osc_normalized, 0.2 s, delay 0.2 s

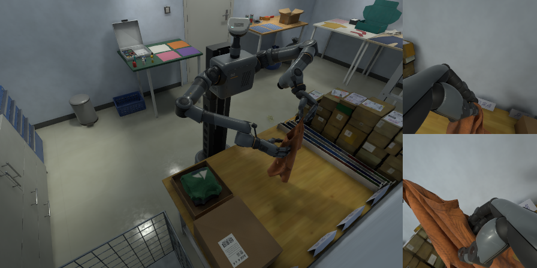R 638 -106 339, 17 97 -15, 99 -17 0, 35, tips 16 21 124, 26 72 125, 6 72 124, -15 71 121. L 657 -62 502, 38 -60 -70, -84 -54 0, 0, tips 16 -37 125, 24 -51 125, 6 -49 125, -13 -48 121. Base. Camera 1048 -860 1103, -63 38 -68, 52 85 0

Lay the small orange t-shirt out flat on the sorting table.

[0.000, 0.000, 0.000, 0.000, 0.000, 0.000, 0.54, 0.000, 0.014, 0.000, -0.002, -0.019, 0.000, 0.000, -0.016, 0.000, 0.002, -0.023, 0.000, 0.000, 0.000, 0.000, 0.000, 0.000, 0.000, 1.00, 0.000, 0.000, 0.000, 0.000, 0.000, 0.000, 0.000, 0.000, 0.000, 0.000, 0.000, 0.000, 0.000, 0.000, 0.000]
